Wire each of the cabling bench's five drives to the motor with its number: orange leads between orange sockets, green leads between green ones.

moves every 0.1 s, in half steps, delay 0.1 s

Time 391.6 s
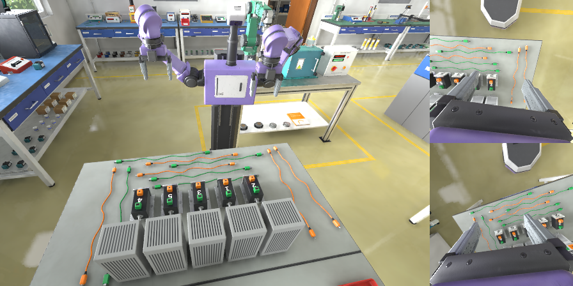C542 R442590453500600500600500503094e421574525 L556600441500600500600500503094e597564512

hold
B500500497
R500500500 B500500489
B500500477
R496500503 B500500464
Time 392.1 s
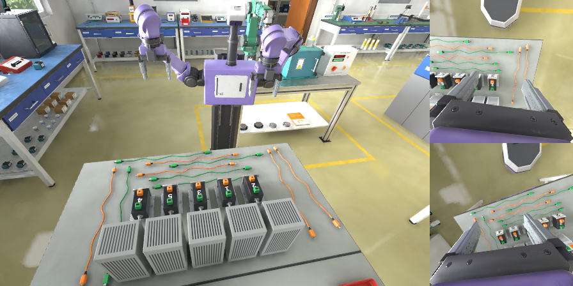C542 R440589455500600500600500501094e421574526 L554600440500600500600500501094e597564511

B500500454
L495498502 B500500445
B500500438
R499500502 B500500431
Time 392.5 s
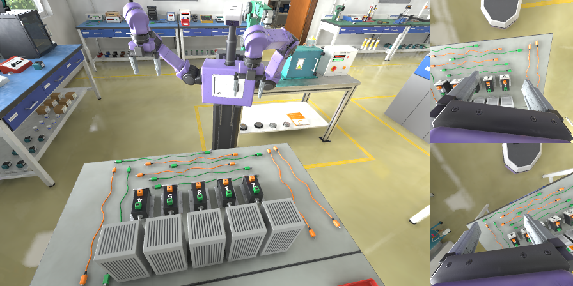C542 R424590469500600500599500486094e417574540 L535600438500600500599500486094e589564503

B500500426
L499500502 B500500423
B500500422
B500500422
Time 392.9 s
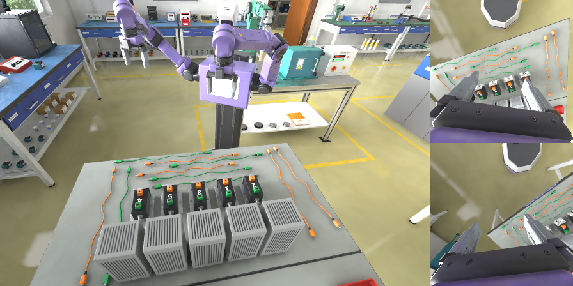C542 R405590495500600500593500464094e414574566 L506600440500600500593500464094e574564491

B500500423
R502498501 B500500427
B500500433
B500500440
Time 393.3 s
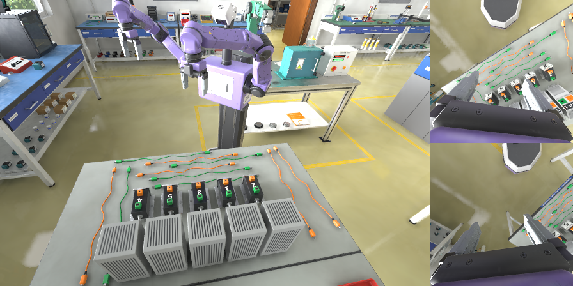C542 R393590525500600500583500444094e417574592 L478600449500600500583500444094e555564483

B500500449
B500500458
R502500496 L504500497 B500500469
B500500480
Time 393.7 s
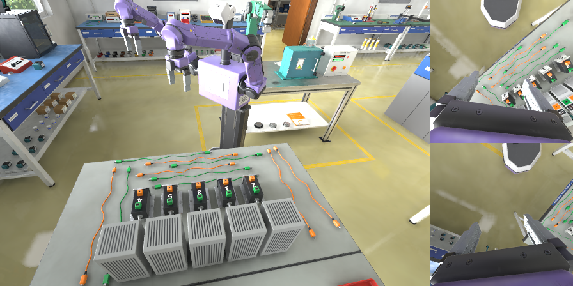C542 R388590546500600500574500432094e423574610 L462600457500600500574500432094e542564480

R502500496 B500500492
R503498495 L502500496 B505500499
B514500501
B525500501
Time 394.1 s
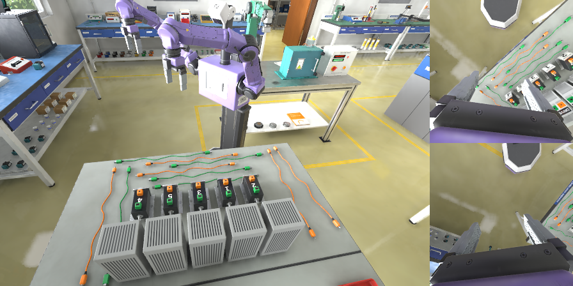C542 R388589548500600500572500431094e424574613 L459599458500600500572500431094e538564479

B535500501
B544500501
B552500500
B559500500
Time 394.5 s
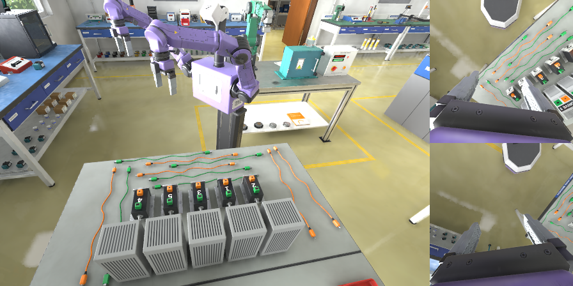C542 R376589536500600500572500431094e414574602 L448600446500600500572500431094e529564468

B563500500
L499502497 B566500501
B567500501
B567500501
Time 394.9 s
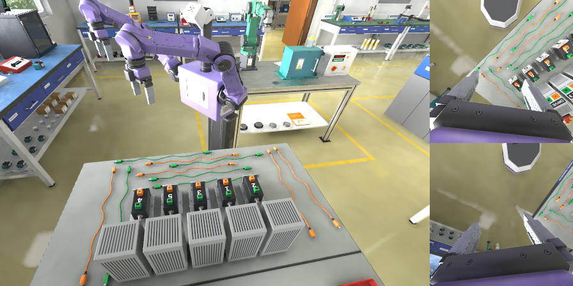C542 R357589515500600500572500431094e395574583 L429600426500600500572500431094e510564449

B565500501
B561500501
B555500500
B547500500
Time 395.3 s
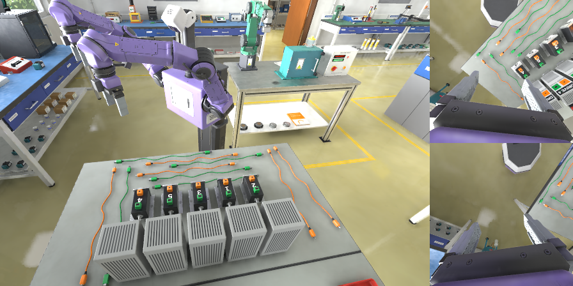C542 R337590494500600500572500431094e376574562 L410600405500600500572500431094e491564429

B538500500
B529500501
B519500500
R504498505 B508500500
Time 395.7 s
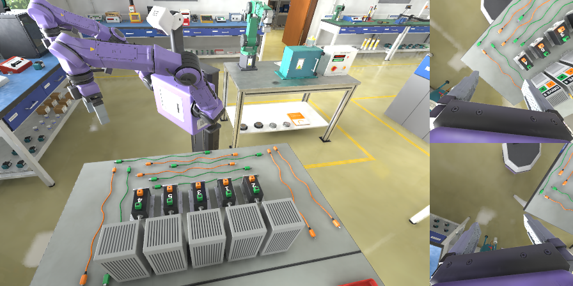C542 R327590483500600500573500431094e364574549 L399600394500600500573500431094e479564416

B501500504
B499500513
B500500524
B500500535
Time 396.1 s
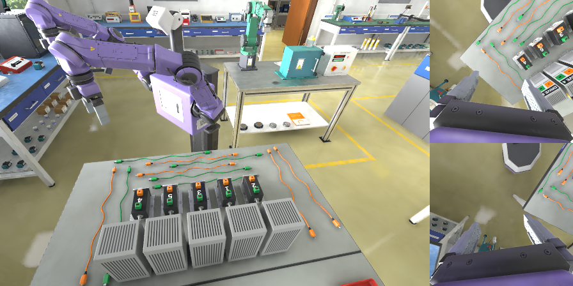C542 R327589480500600500574500433094e362574546 L401600393500600500574500433094e479564415

R498502490 B500500544
R501500494 L503502495 B500500552
B500500559
B500500566
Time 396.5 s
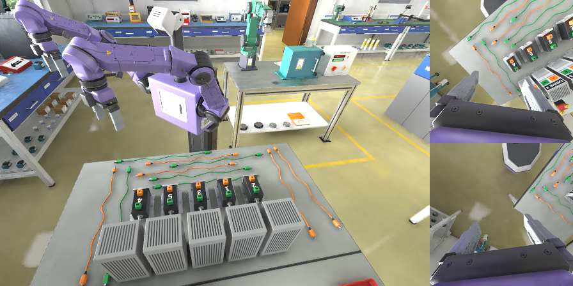C542 R331590460500600500583500444094e357574532 L417600383500600500583500444094e490564417

B500500572
R502500496 B500500576
L501500498 B500500578
B500500580
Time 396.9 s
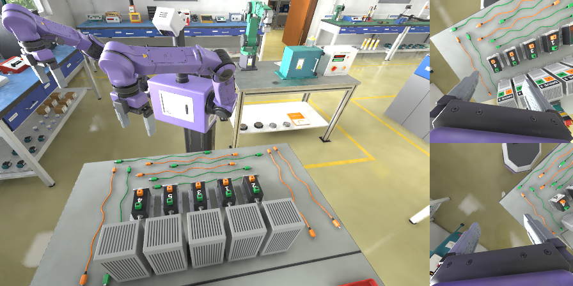C542 R343590431500600500593500463094e353574508 L444600375500600500593500463094e507564424

L504498502 B500500581
B500500580
B500500577
B500500572
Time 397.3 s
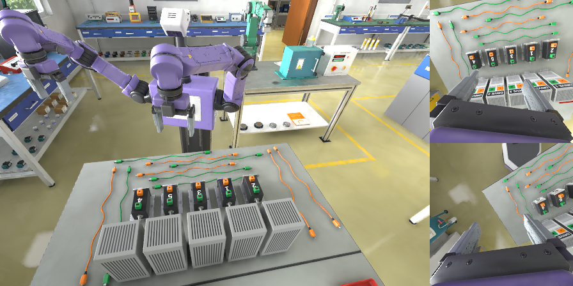C542 R364590403500600500599500487094e354574480 L475600374500600500599500487094e525564436

B500500567
L497500501 B500500561
B500500554
R497500501 B500500546
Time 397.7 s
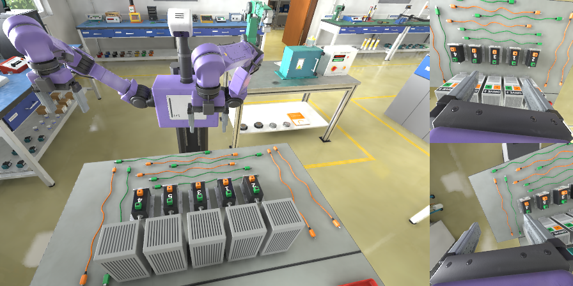C542 R385590385500600500600500507094e361574458 L500600378500600500600500507094e537564449

R496500503 B500500537
B500500527
L497498501 B500500516
R496500503 L496498500 B500500507
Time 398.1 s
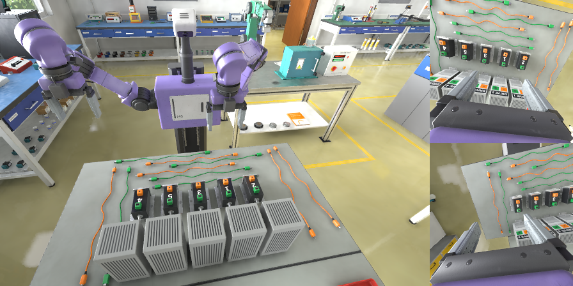C542 R397589377500600500599500517094e366574446 L512600382500600500599500517094e542564457

hold
hold
hold
hold
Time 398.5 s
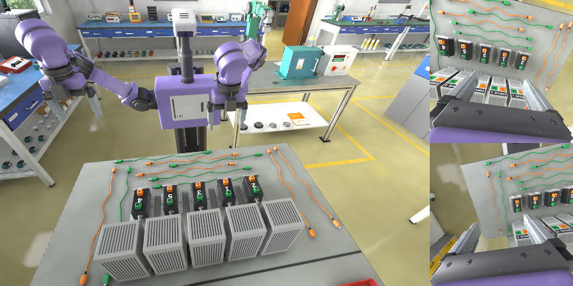C542 R398590377500600500598500517094e367574445 L512600382500600500598500517094e543564458

hold
R500496500 L500496500
R500486500e500486500 L500486500e500486500
R500470500e500470500 L500470500e500468500
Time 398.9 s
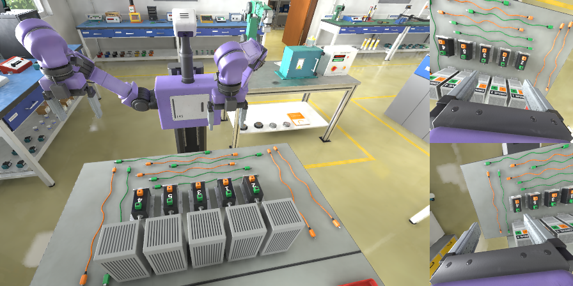C542 R398589377500600500598500517094e367574445 L513599382500600500598500517094e543564458

R500452500e500454500 L500452500e500454500
R501438503e506442501 L501438503e496448498
R501438503e506442501 L499438502e496448498
R500440500e506444501 L500442500e497448501
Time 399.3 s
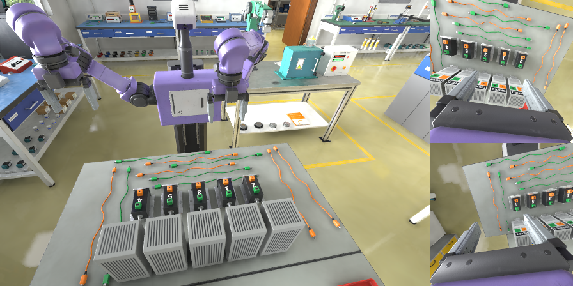C542 R398580377500600500599500517094e367567445 L512591382500600500598500517094e542557458

R500448500e502448501 L500448500e500448500
R500450500e500448500 L500450500e500448500
R500452500e498450499 L500450500e500448500
R500448500e500450500 L500448500e500448500
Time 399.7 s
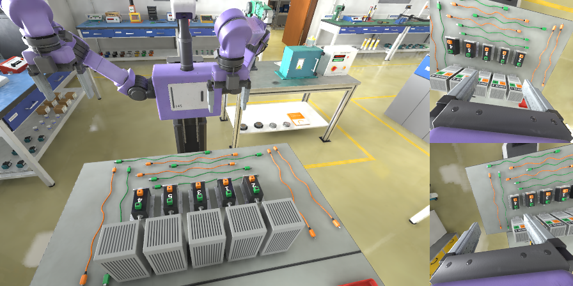C542 R398571377500600500598500517094e368557445 L512581382500600500598500517094e542548458

R500450500e498450499 L500450500e500448500
R500458500e492456498 L500460500e504448500
R500474500e489470499 L500474500e506462501
hold
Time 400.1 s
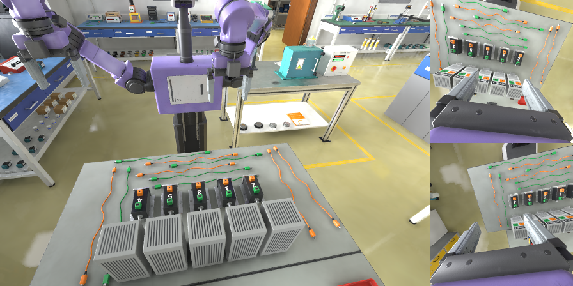C542 R398563377500600500599500517094e368548445 L512573382500600500598500517094e542539458

hold
hold
L502500501
hold
